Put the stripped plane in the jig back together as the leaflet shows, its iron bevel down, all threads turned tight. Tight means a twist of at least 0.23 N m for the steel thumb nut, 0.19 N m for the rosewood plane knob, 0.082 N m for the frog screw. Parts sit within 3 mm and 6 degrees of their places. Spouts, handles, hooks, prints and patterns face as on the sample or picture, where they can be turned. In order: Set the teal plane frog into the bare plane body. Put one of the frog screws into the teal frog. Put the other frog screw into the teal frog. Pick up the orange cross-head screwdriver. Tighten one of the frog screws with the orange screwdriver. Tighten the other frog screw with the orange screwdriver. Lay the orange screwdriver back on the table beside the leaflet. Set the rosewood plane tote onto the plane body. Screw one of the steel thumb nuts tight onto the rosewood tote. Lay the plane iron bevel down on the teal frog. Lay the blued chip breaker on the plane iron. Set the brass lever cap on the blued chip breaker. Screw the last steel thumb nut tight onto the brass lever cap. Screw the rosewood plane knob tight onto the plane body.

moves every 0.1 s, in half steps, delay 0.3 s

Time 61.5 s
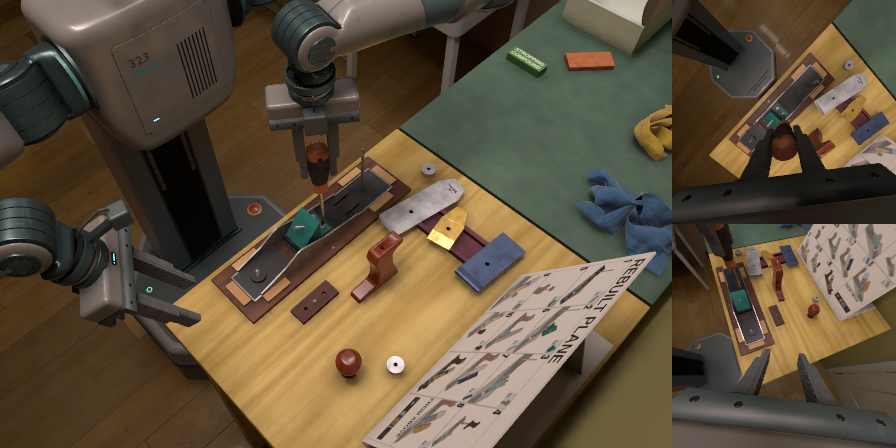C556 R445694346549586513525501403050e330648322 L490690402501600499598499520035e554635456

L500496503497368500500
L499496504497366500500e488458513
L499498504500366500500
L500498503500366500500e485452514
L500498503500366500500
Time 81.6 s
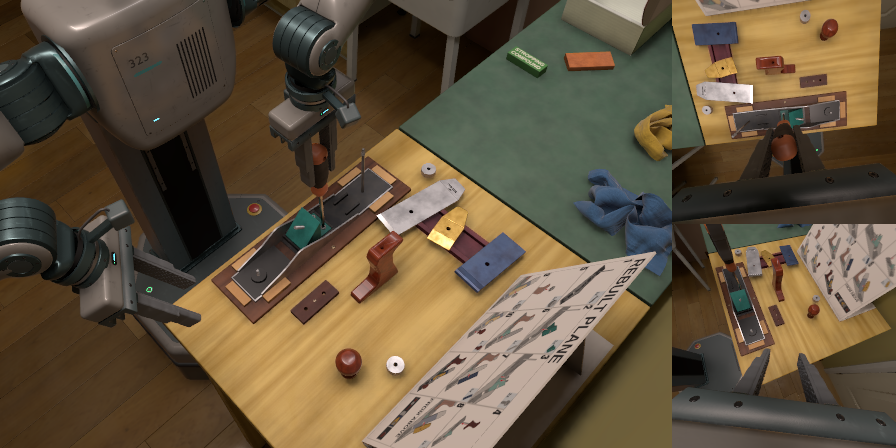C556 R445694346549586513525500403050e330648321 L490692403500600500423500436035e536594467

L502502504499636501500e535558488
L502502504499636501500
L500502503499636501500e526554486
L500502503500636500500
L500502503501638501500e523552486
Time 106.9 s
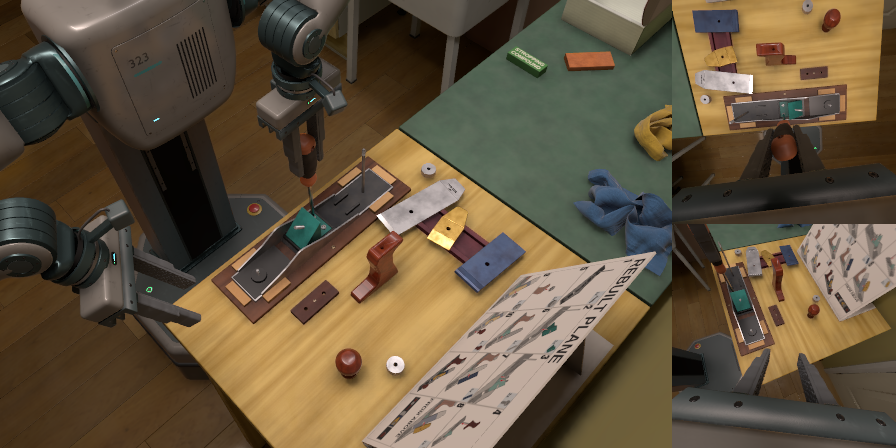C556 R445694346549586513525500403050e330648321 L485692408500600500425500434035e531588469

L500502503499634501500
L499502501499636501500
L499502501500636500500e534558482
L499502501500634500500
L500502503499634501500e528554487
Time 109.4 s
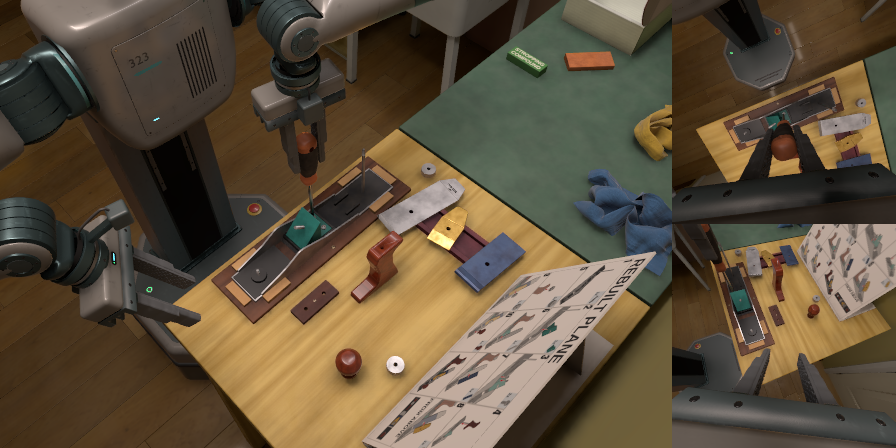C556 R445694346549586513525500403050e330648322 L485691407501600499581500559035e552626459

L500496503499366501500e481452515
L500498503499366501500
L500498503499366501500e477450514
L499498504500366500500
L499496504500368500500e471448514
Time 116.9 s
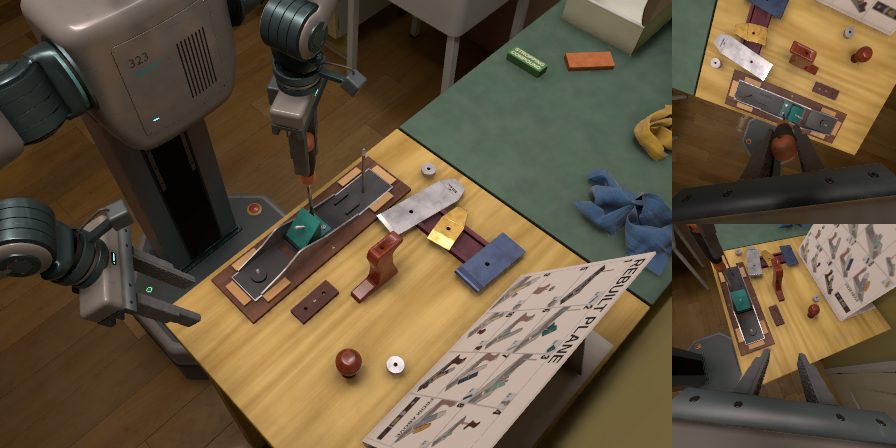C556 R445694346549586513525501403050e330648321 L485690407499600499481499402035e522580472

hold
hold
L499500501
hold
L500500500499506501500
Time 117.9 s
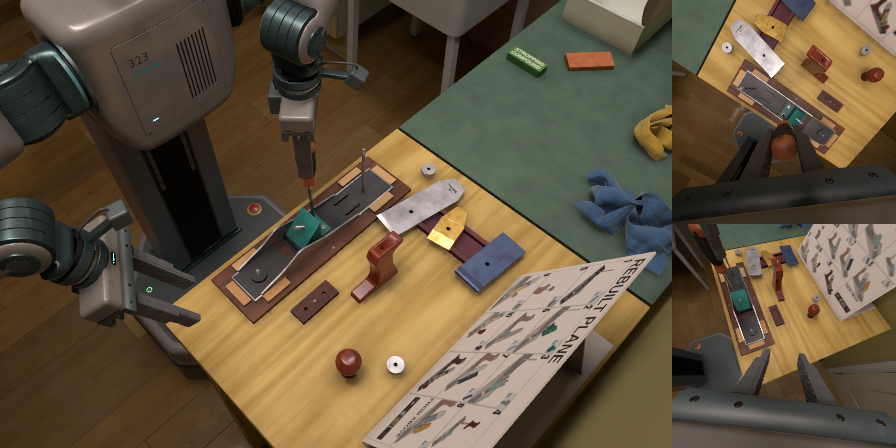C556 R445694346549586513525500403050e330648321 L485692407500600500495500400035e521579470

L500500503499634501500
L500500503499634501500
L499500501500634500500
L500502500500634500500e544562483
L501502501499634501500
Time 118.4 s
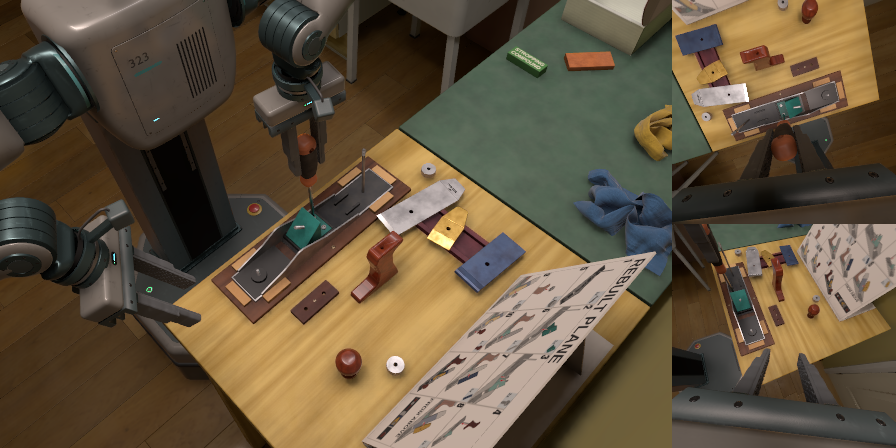C556 R445694346549586513525500403050e330648321 L485692408500600501412500452035e533591468

L501502501499634501500e538558488
L500502503499634501500
L499502501499634501500e529554486
L499502501499636501500
L499502501499636501500e525554487
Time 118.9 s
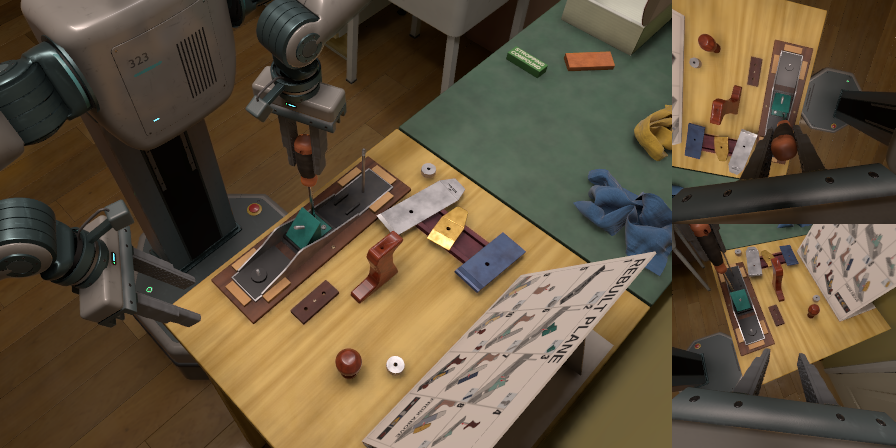C556 R445694346549586513525500403050e330648321 L485692407501600501415500552035e543604465

L499502501499634501500
L499502501499634501500
L499502501500634500500e520554486
L499502501500636500500
L499502501500634500500e518548489
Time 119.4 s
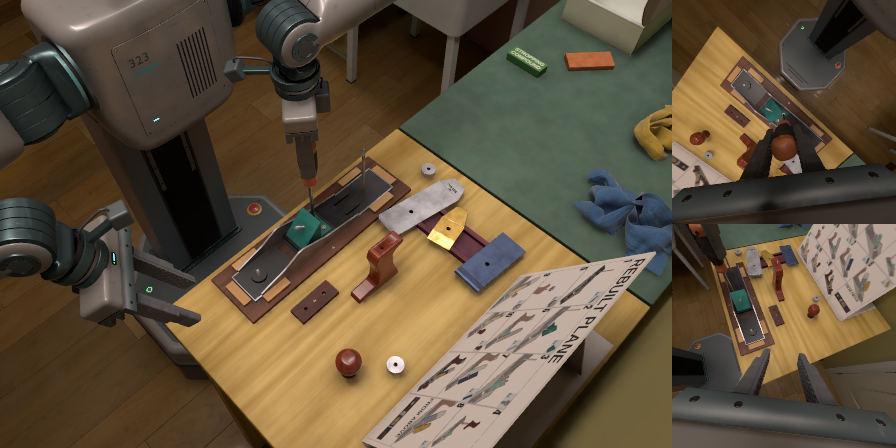C556 R445694346549586513525500403050e330648321 L485692407502600500502500600035e548615462

L500502503499634501500
L500502503499634501500e514548491
L499502501500626500500
L499502501500608500500
L499494501
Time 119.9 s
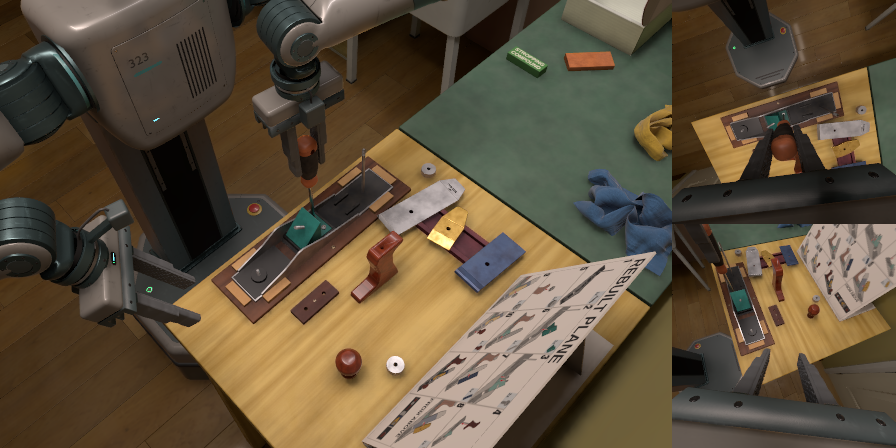C556 R445694346549586513525500403050e330648321 L485692407501600499587499549035e552626458

L499488504497512500500
L499486504497460500500e496476510
L499490504497426500500e494464513
L499496504500398500500e491460510
L500498503500382503500
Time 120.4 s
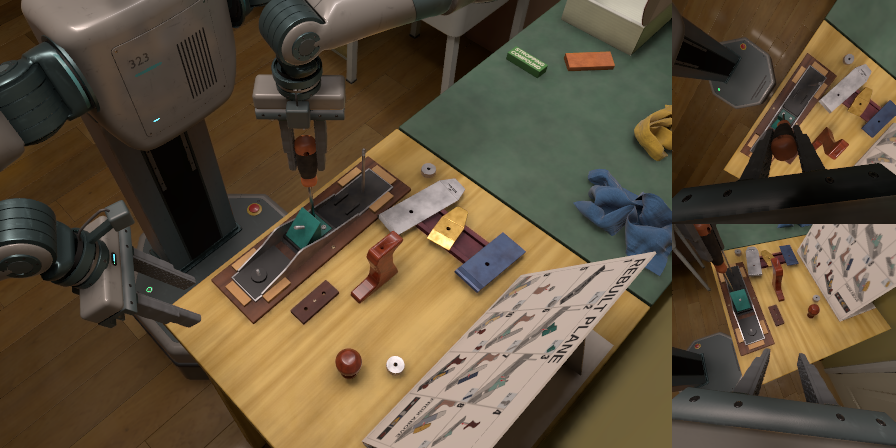C556 R445694346549586513525501403050e330648322 L485691407501600498600499498035e553633457

L500498503500372503500e488458513
L500498503499368501500
L500496503500366500500e482450514
L499496504499366501500
L500496503499366501500e481452515
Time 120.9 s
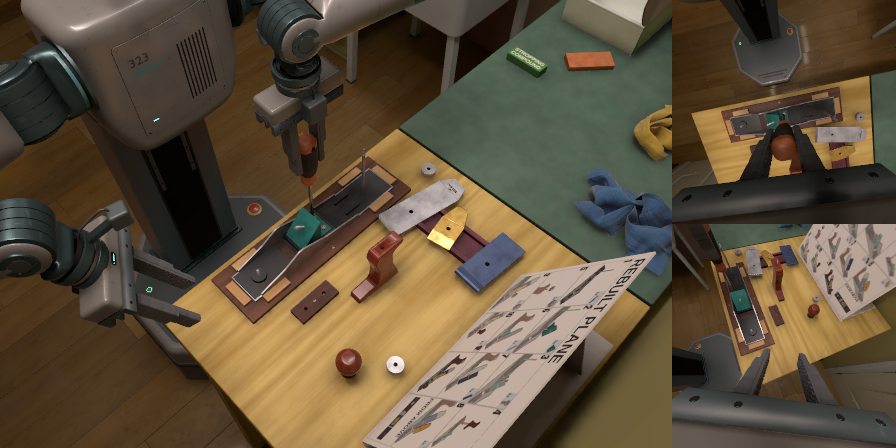C556 R445694346549586513525501403050e330648322 L485691407501600499569500573035e552624460

L500498503499366501500
L500498503500366500500e478450513
L499498504500368500500
L499496504499368501500e473448516
L499498504499368501500
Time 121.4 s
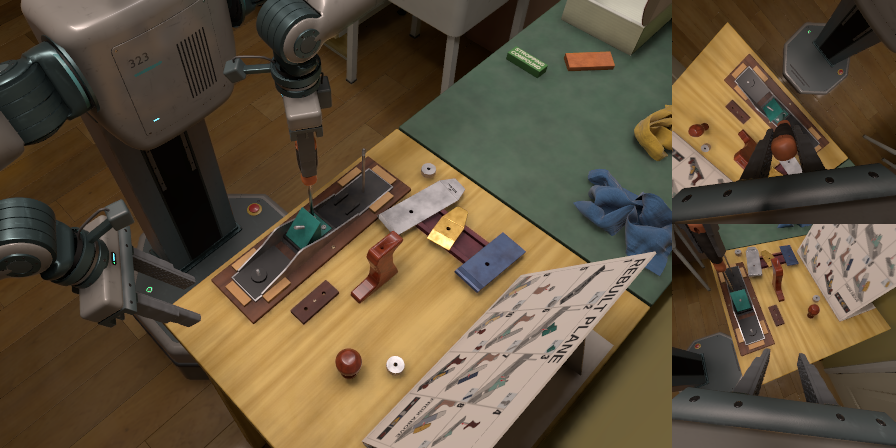C556 R445694346549586513525500403050e330648321 L485691407501600500472500596035e548613463

L500498503499366501500
L500498503500366500500e464448513
L501496501500366500500
L499496501500366500500
L497496503499366499500e452442511
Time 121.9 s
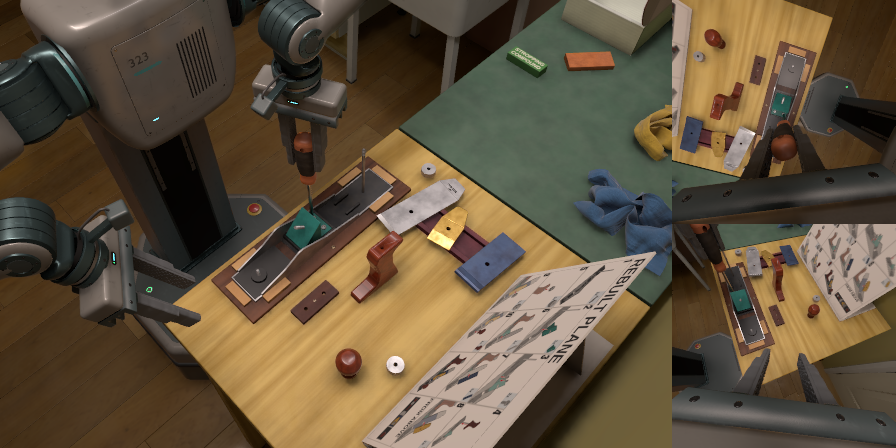C556 R445694346549586513525500403050e330648321 L485691407500600500403499526035e542602466

L500498503499368499500
L500498503499368499500e440438511
L500498503499370501500
L500496503499380501500
L500498503499398501500
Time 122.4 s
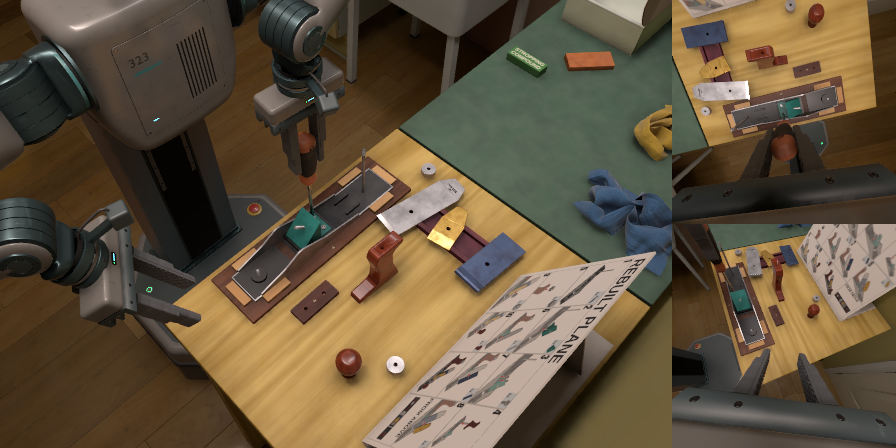C556 R445694346549586513525501403050e330648321 L485691407500600500429500430035e532589470

L500506503500436500500
L500514503500470500500
hold
hold
hold
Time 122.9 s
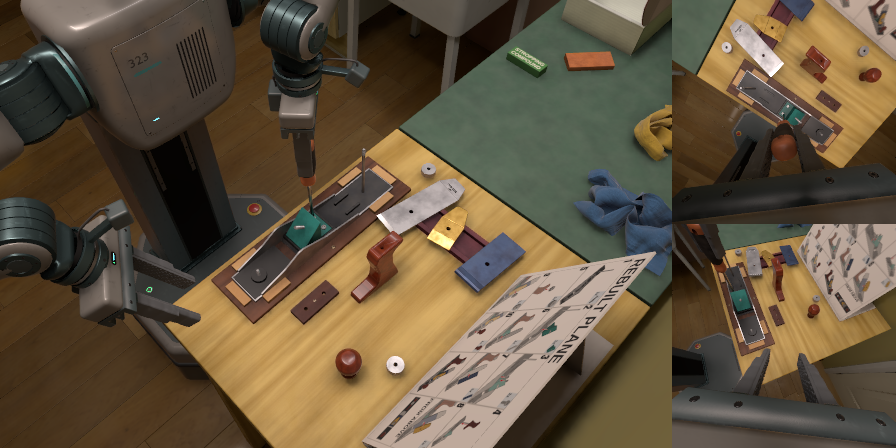C556 R445694346549586513525500403050e330648321 L485692407499600499497499400035e520579472

L500502503499536499500e518514495
L500502503500572500500
L500504503500608500500
L501504501499624501500e569560492
L501504501499634501500
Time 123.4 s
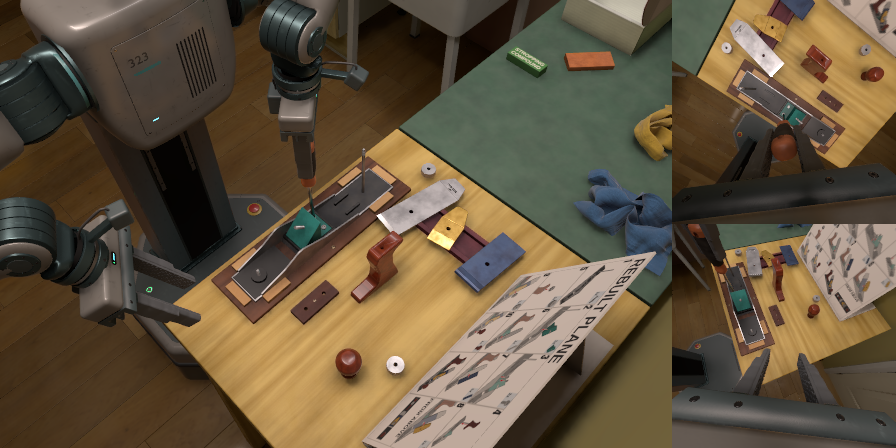C556 R445694346549586513525500403050e330648321 L485692407500600500488500401035e520579470

L501504501499636501500
L501504501499638501500e557566487
L501504501499636501500
L500504503499636501500
L500504503499636501500
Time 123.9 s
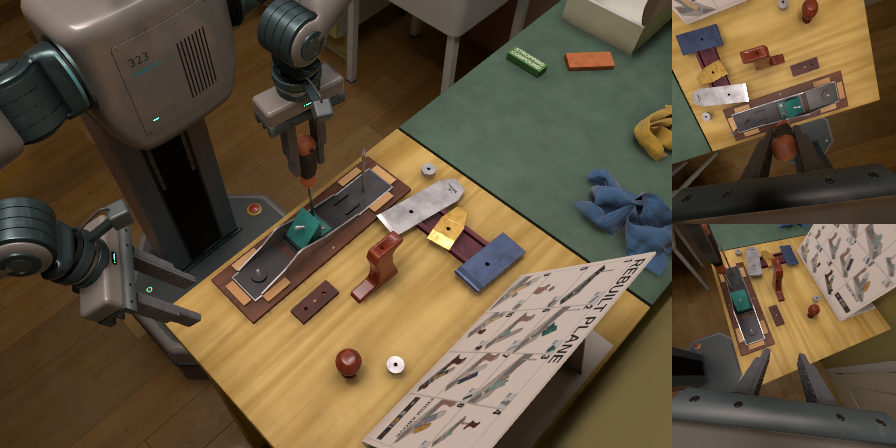C556 R445694346549586513525500403050e330648321 L485692407500600501412501452035e532590468

L501504501499638501500e542562486
L501504501499638501500
L501504501499638501500
L500504503499634501500e530558487
L501504501499610501500
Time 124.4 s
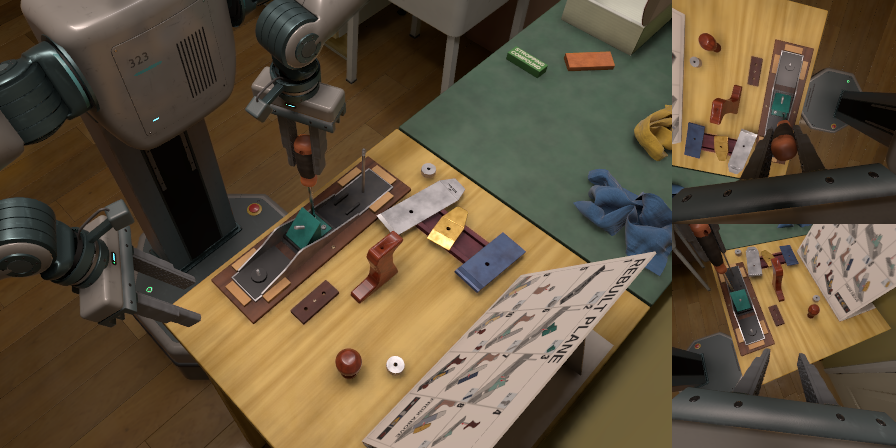C556 R445694346549586513525500403050e330648321 L485692407501600501409501542035e542603465

L499504501499580501500
L500498503500492500500
hold
hold
hold
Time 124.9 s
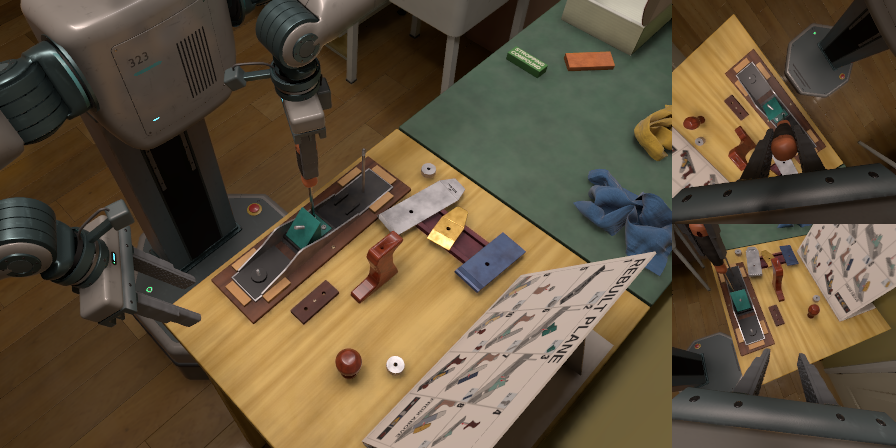C556 R445694346549586513525500403050e330648321 L485692407502600500475500597035e547612462

hold
hold
L500494503500508500500
L500488503500518500500e501500501
L500484503500518500500e500498503
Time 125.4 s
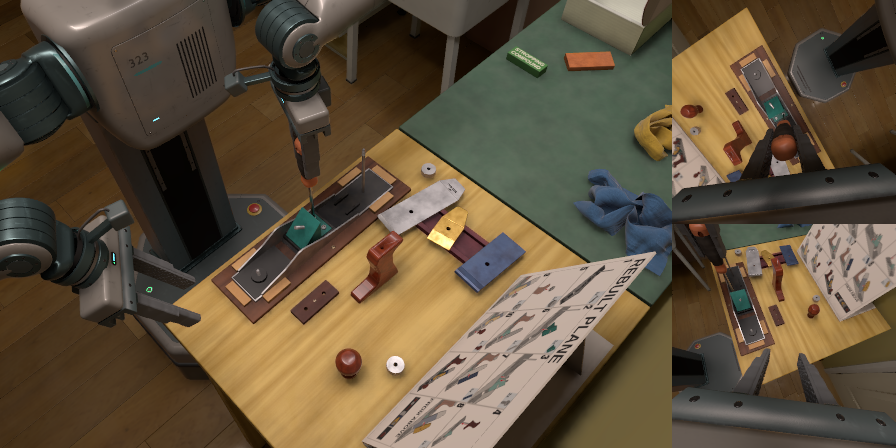C556 R445694346549586513525501403050e330648321 L485692407502600501461500592035e547611463

L500484503e499494504
L499488504
L499494504500502500500
hold
L500498503
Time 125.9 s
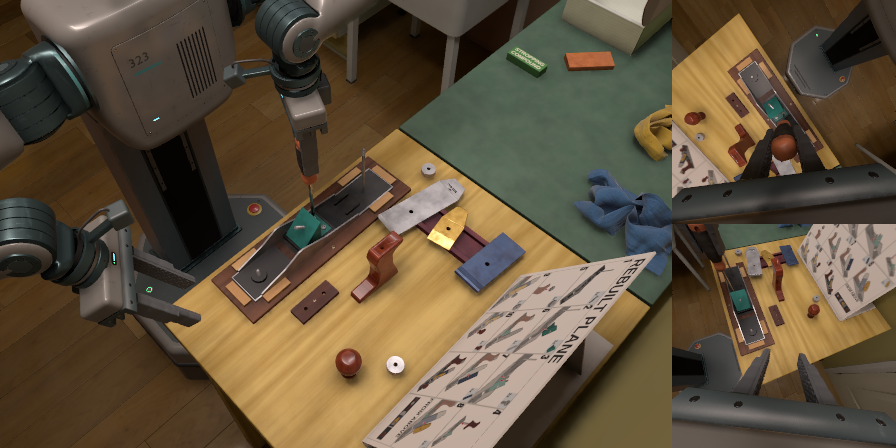C556 R445694346549586513525501403050e330648321 L485690407502600501469500595035e547611463

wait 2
L500492503
L500484503499496499500
L500482503499468499500
L500488503500434500500
L500492503500400500500e478460513
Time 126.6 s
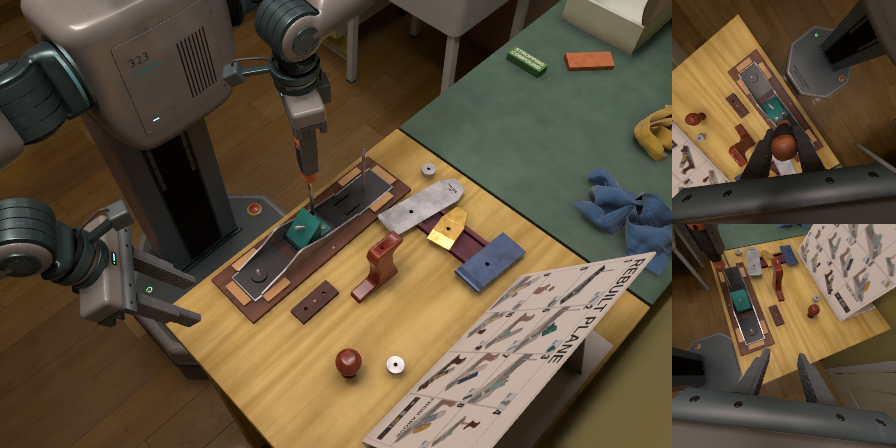C556 R445694346549586513525501403050e330648321 L485690407502600501470500595035e546610463

L499494501499382501500e473452516
L500492503497380500500
L500494503497392500500
L500494503500430500500
L500494503500472500500
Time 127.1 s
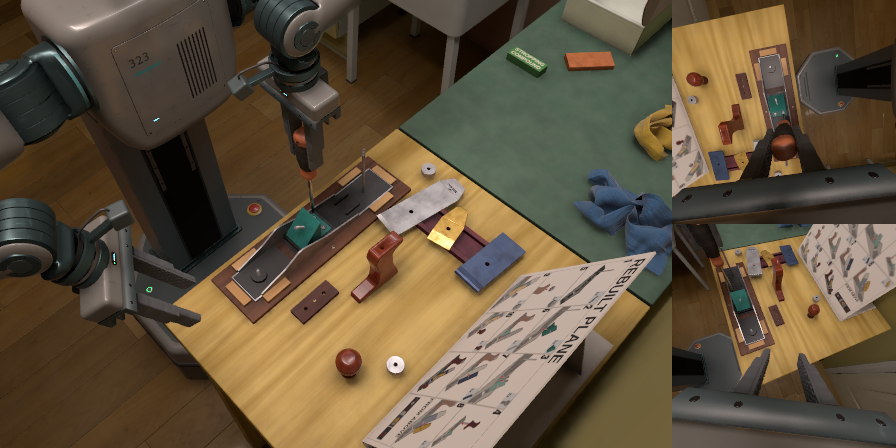C556 R445694346549586513525501403050e330648322 L485687407501600501426500567035e543603466

L500492503500508500500
L500492503500526500500
L500490503500536500500e507510495
L500488503500542500500e507510495
L500486503500546500500
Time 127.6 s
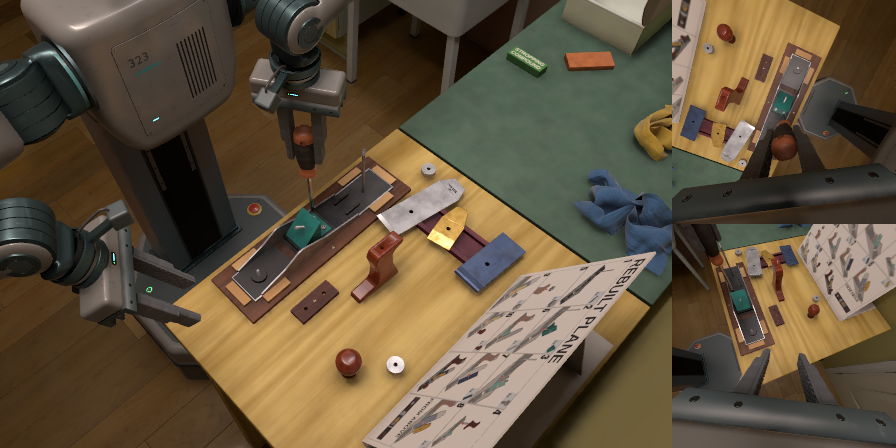C556 R445694346549586513525501403050e330648321 L485686407501600501404500527035e540598468

L499486504500546500500
L499486504500546500500
L500486506500546500500
L500486503500548500500
L500486503500546500500
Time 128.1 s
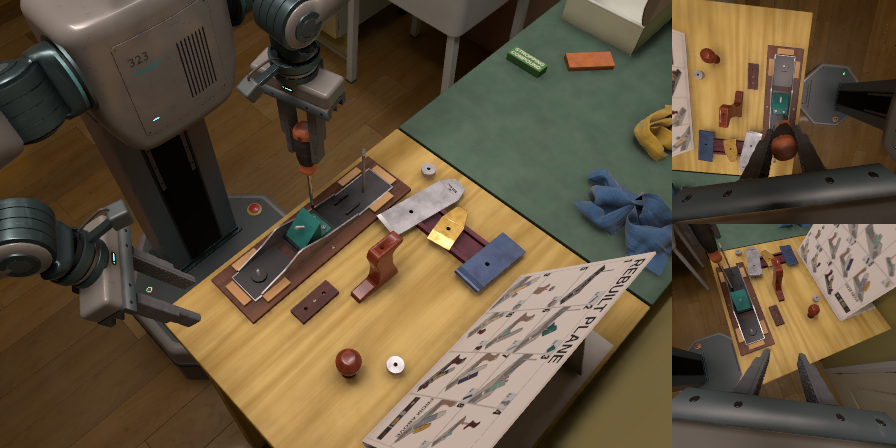C556 R445694346549586513525500403050e330648321 L485684407501600501417500556035e541601467

L500486503500546500500e507512495
L502484504500546500500e507510501
L516476506496542502500
L533466511493536502500
L563452516488512505500
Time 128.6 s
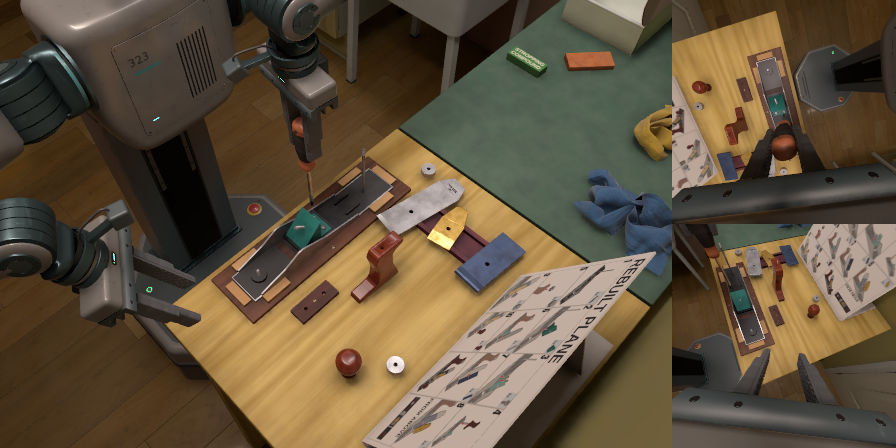C556 R445694346549586513525501403050e330648321 L485681407501600501442500582035e544604467

L586444520484486509500
R508496509500496500500 L597440520481466512500
R516494515500490500500 L593442519481460512500
R531490522499480501500 L563454510482460511500e518512588
R544486529499472501500 L530468502482460511500e509506565
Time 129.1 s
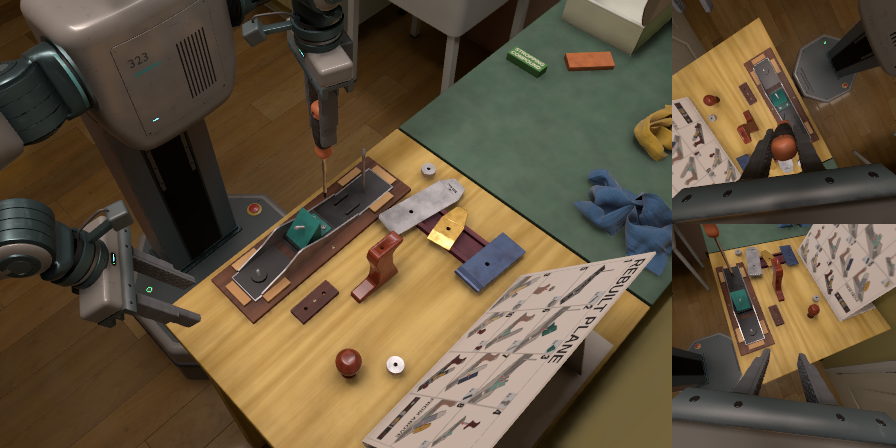C556 R445694346549586513525501403050e330648321 L492675409499600496460504592035e550608479

R556482536497462500500 L500484494482460514500e504502544
R565480544497458500500 L482494490481460515500e503502532
R571478547497454500500 L471498488481460515500e501500525
R572478548499454501500 L467502486481460515500e500498518
R572478548499452501500 L466506484481460515500e498498514
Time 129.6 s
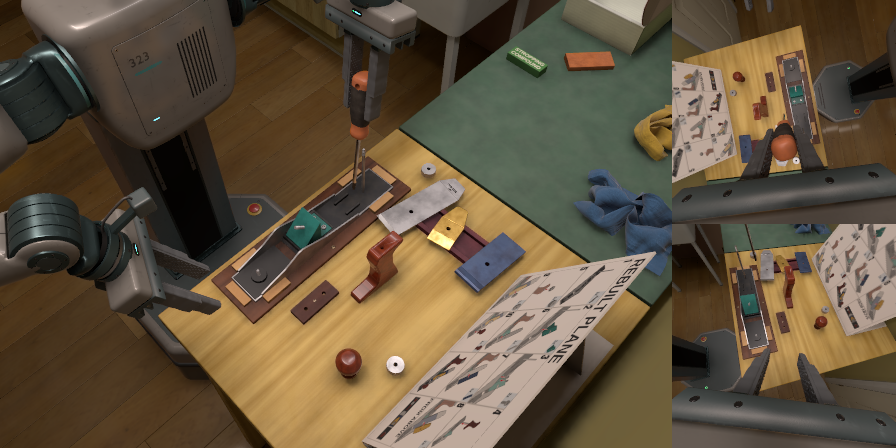C556 R452692350545587520541500409050e340645318 L507665411493597478431511572035e555611498

R571478547499452501500 L469510478483460517500e500500508
R571478547499452499500 L477518472483460517500e500502500
R569478546499454499503 L487526464481460515500e501504493
R569478546497454500500 L497538455482460514500e503506484
R569478546497454500500 L505546449484460512500
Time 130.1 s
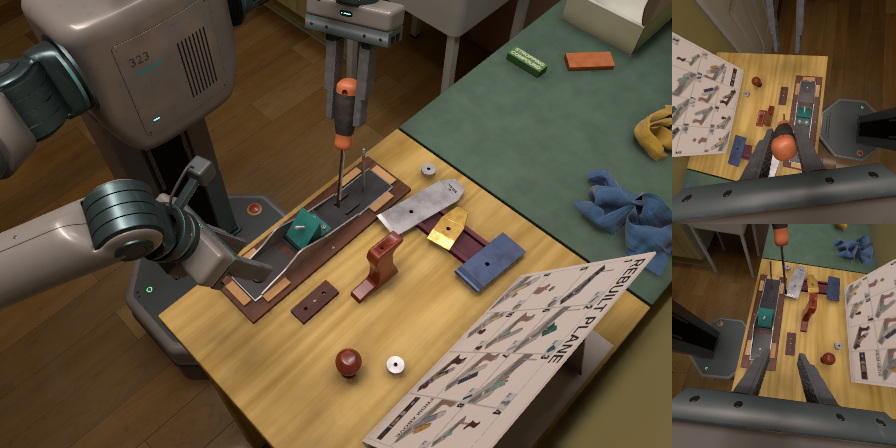C556 R468687360534588534571500429050e365639313 L501666407491592462411510545035e554610502

R569478546499454501500 L511548446484462512500
R569478543499454501500 L513544450485466511500
R568478544499454501500 L509534463489474509500
R568480544497454500500 L504522477492482506500
R562488545499458499500e609494540 L501510490
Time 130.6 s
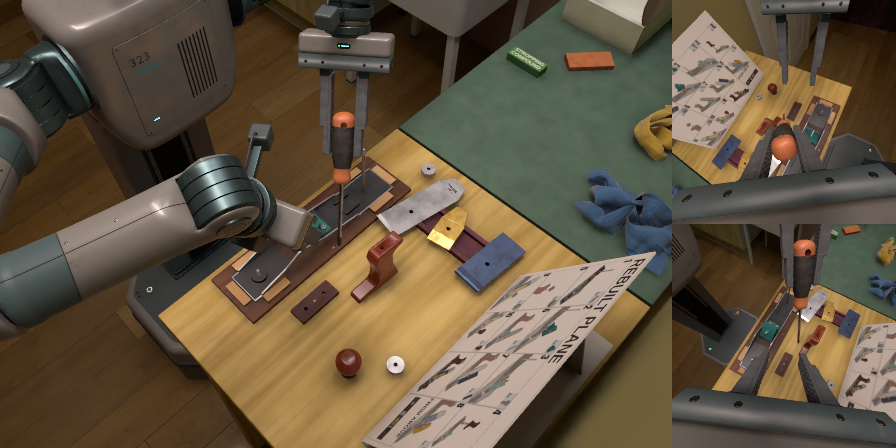C556 R484683370519588543591500459053e392637315 L500675396495586448401504515035e555611498

R552500544499462499500 L500502497497496500500
R535524542499474499500
R518544540499486499500
R505548531
R499540523
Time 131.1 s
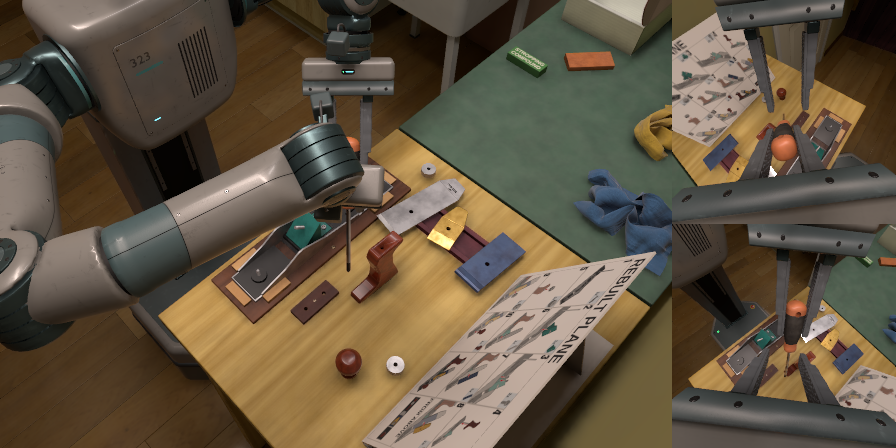C556 R499680379503589546600500493053e417635323 L502680390499582443400500502035e556613494

R497522513500500500500
hold
hold
R499498501500500500460
R497498500500500500460
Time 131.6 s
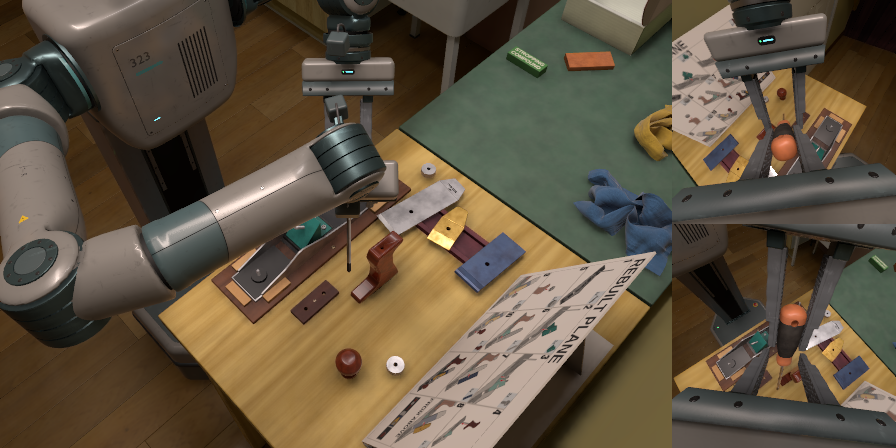C556 R502688386500589545600500499053e423640325 L502680390499582443400500501035e556613494

R497498500500500500465
hold
hold
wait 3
R496498499 L497498500
hold
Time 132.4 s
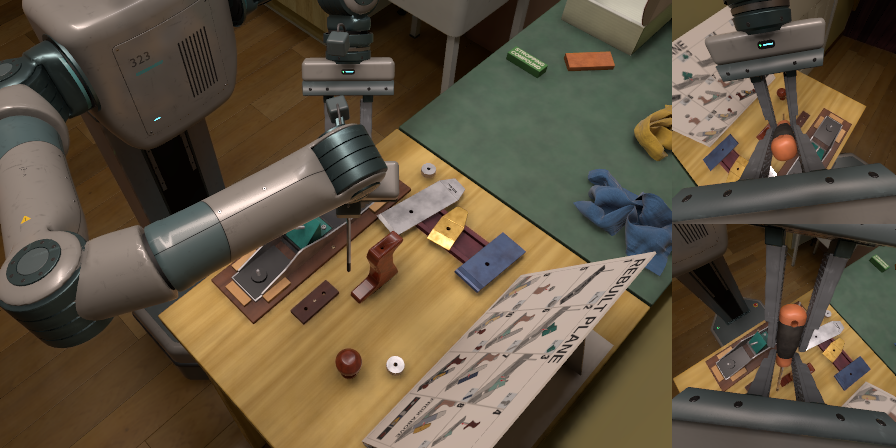C556 R502689386500589545600500499028e423640325 L502680390499582443400500502035e556613494

hold
R496498499
hold
hold
L499498501500498500521
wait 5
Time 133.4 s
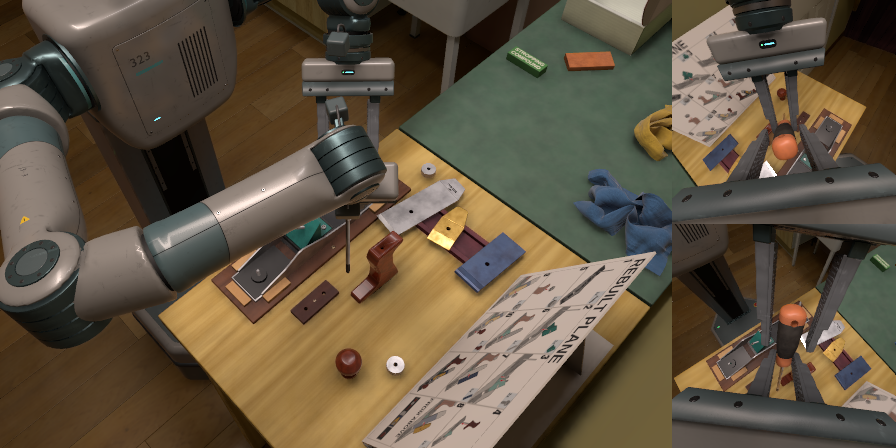C556 R501689386500589545600500499028e423640324 L502680390499582443400499501056e556613493

L496488507
L497474516
L496452531
L499438547501502499500e489478554
L509440562501504499500
R499498501 L524456569501506499500
R502504494497498497500 L548494578503510500500
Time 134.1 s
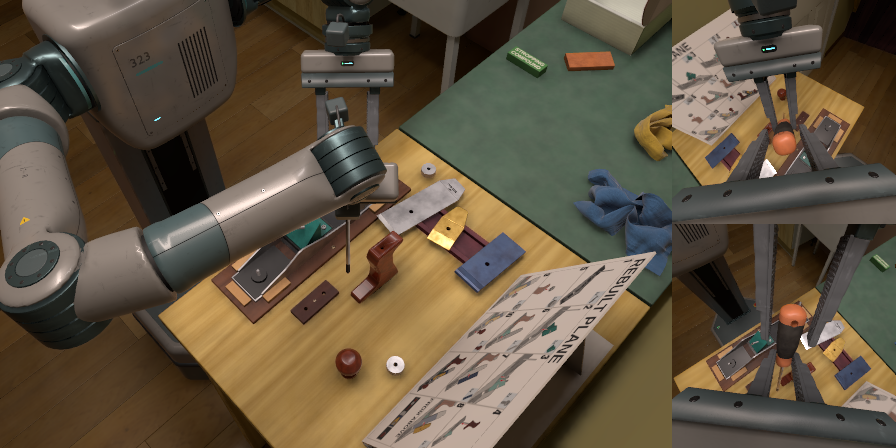C556 R502689386500589545600500499028e423640324 L502676392499582443400500501056e555612497

R509510487493494496500 L570528584506512500500e522574611
R517522472486488495500 L582550589506514500500
R519530458481482494500 L586556590506514500500
R516536440474476490500 L586556590506516500500
R508540424469474486500 L585556589507516498500
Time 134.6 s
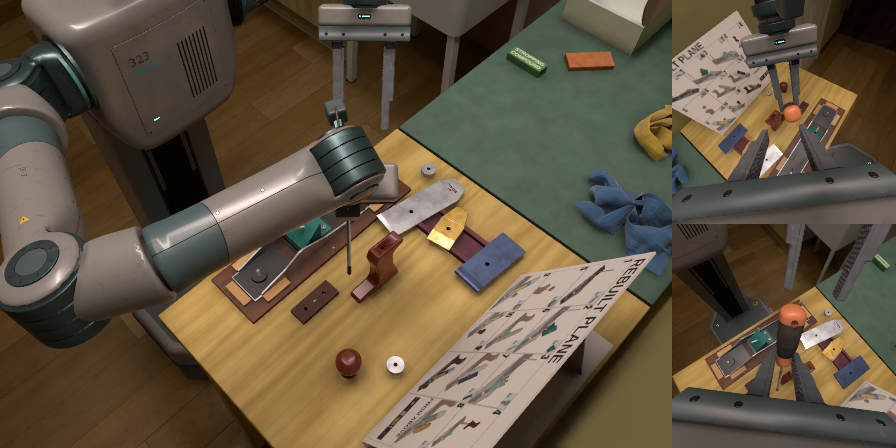C556 R502690385501590544600499501028e423641325 L510670408497583444400500506056e556617517

R492538407468474482500e472498486 L583554587505514497500
R474536394468476479500e446498473 L582554586505514497500
R458530385469476478500 L577550582505514497500
R448528381469478478500 L568546574504512498500
R445526379469478478500 L553534555504510498500
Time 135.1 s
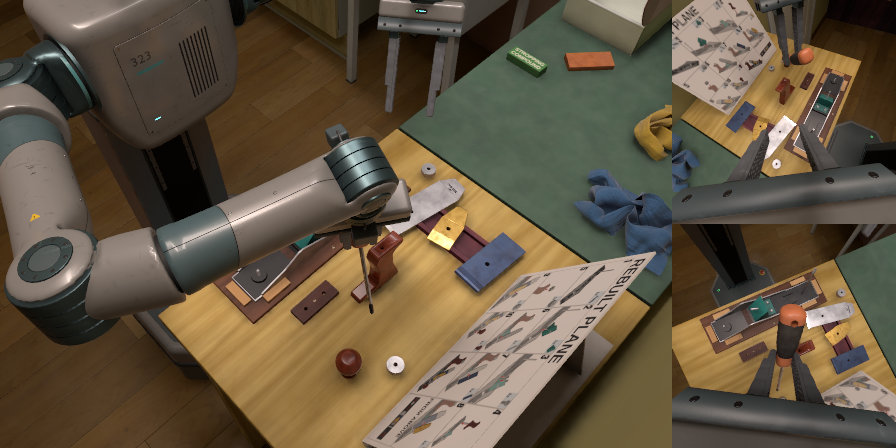C556 R506697373501596528598494516028e424641325 L528682426491585448402500517056e557639544

R445528379467478476500 L535522536
R450530378468478479500 L517510517
R457534376466478481500e405526474 L506504508
R473540377468476485500e430526483 L500500503501500499500
R487548379470476489500e450532487
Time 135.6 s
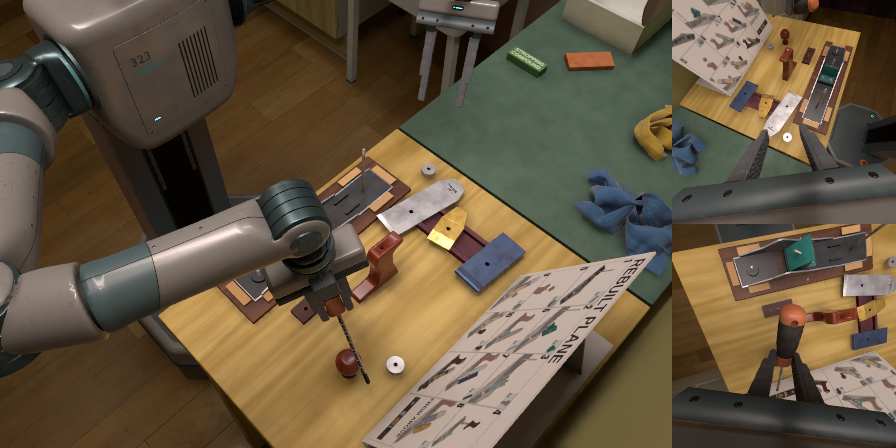C556 R495705345517599504591483539028e403643316 L544693443486586451404500527056e551652558

R506558382470476495500e480536493 L497498500
R520564387470478500500e505534497
R531568393472478504500e531532501
R534566404475480504500
R528564426480486504500
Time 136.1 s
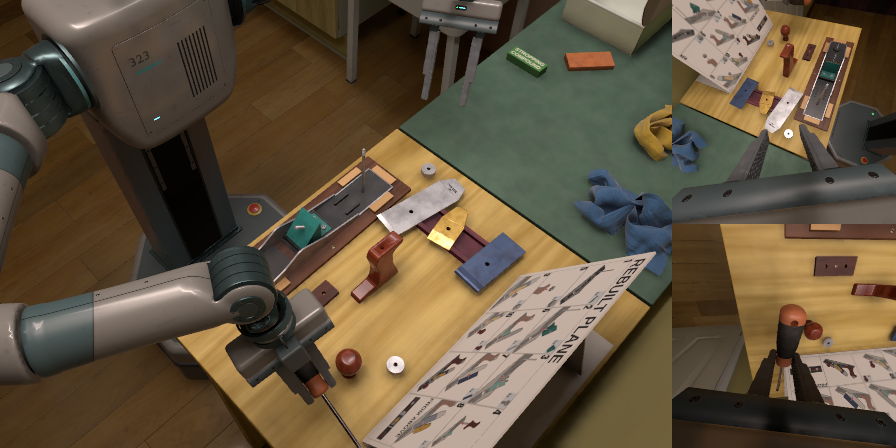C556 R490715317529595485580485559028e387650312 L545693444487587452404500527056e550652559

R520560451486490501500
R510552474492494500500
R504538490
R499522499
hold
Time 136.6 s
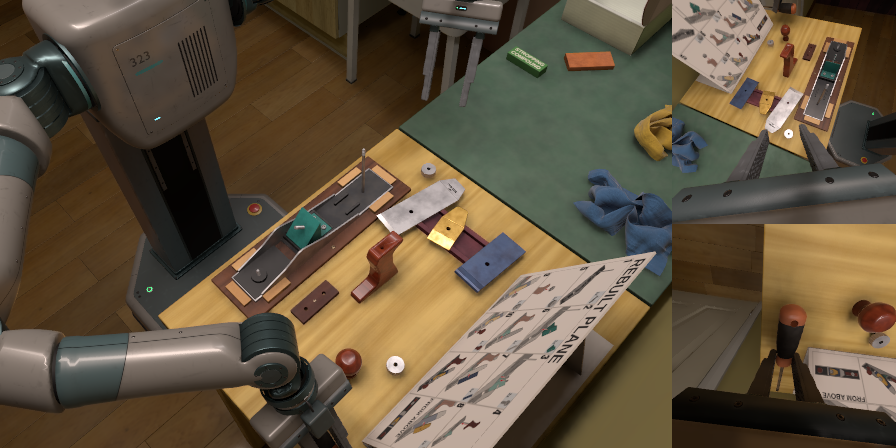C556 R497731297528592473571499570028e393657312 L545693443487587452404500527056e551652559

R499500501
hold
hold
hold
hold
R497500500
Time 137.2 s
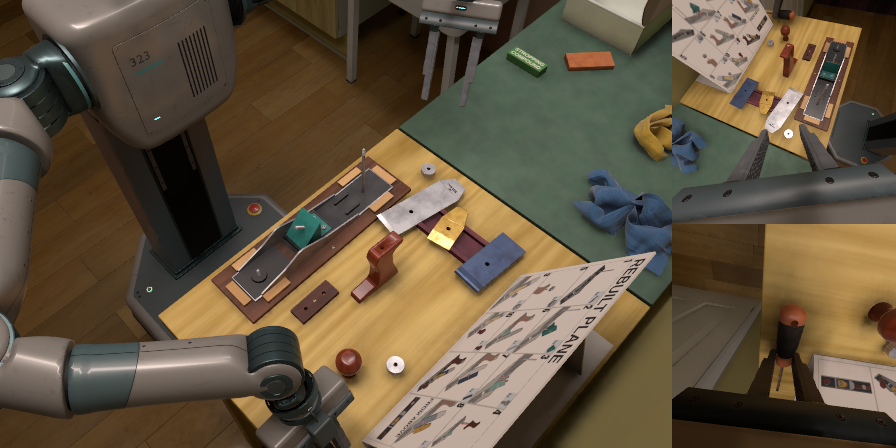C556 R498736296529591472570500571028e394660312 L545693443487587452404500527056e551652559

R497504500
R497508500
R499508501
R497508503
R496508502
R496506502
R497498500
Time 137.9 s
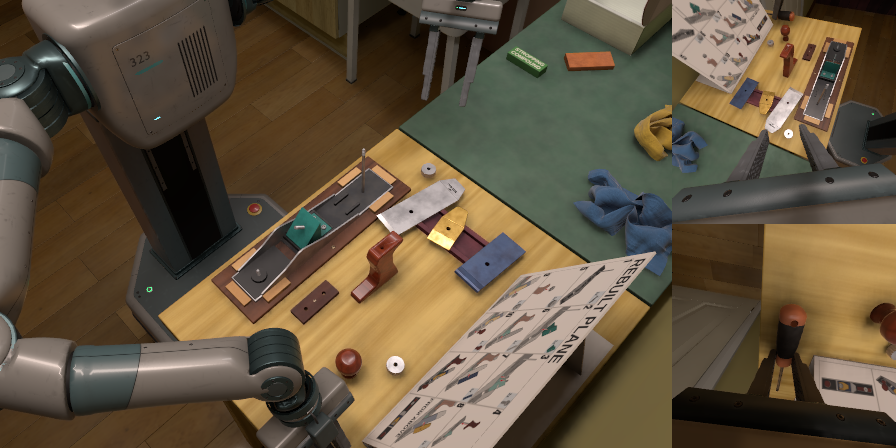C556 R498737296529591472570500571028e394661312 L545693443487587452404500527056e551652559

hold
hold
hold
hold
hold
R497498500500500500518
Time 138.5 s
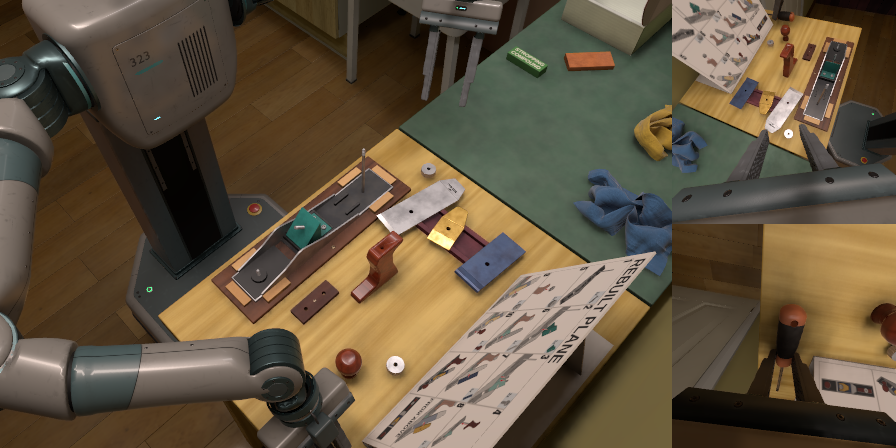C556 R498738296529591472570500571028e394661312 L545693443487587452404500527056e551652559

hold
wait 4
R493486505 L494500492500502500500
R488472511 L487504478500506500500
R480450520501504499500 L480508456500512500500
R473434524504508498500 L472514435500518500497
